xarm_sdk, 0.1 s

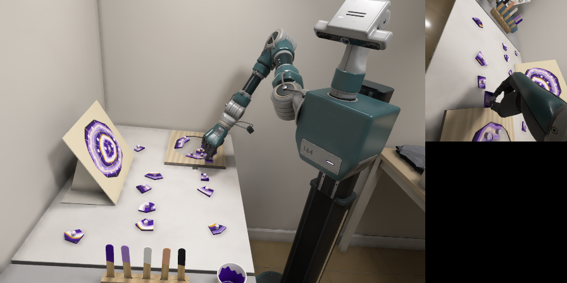R 141 -445 877, 14 -27 -95, 90 44 1, 0, tips 15 36 124, 16 59 125, 6 45 63, -10 43 55, -22 42 50. Base. Camera 805 391 1512, -55 -69 -47, -81 58 10
arm.set_servo_cartesian([141.1, -445.1, 877.2, 179.7, 17.6, 116.2])
arm.set_gripper_position(4)
arm.move_thumb(15.1, 36.4, 124.0)
arm.move_index(15.7, 59.0, 124.9)
arm.move_middle(6.2, 44.8, 63.0)
arm.move_ring(-9.7, 43.4, 55.5)
arm.move_little(-22.0, 41.9, 50.5)
base.move(0.0, 0.0, 0.0)

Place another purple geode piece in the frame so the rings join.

arm.set_servo_cartesian([103.7, -498.8, 877.0, 179.6, 17.6, 105.7])
arm.set_gripper_position(0)
arm.move_thumb(16.6, 47.4, 120.4)
arm.move_index(17.8, 49.8, 121.6)
arm.move_middle(6.2, 44.8, 62.9)
arm.move_ring(-9.9, 43.6, 55.4)
arm.move_little(-21.7, 41.9, 50.4)
base.move(-0.1, -0.1, 0.0)
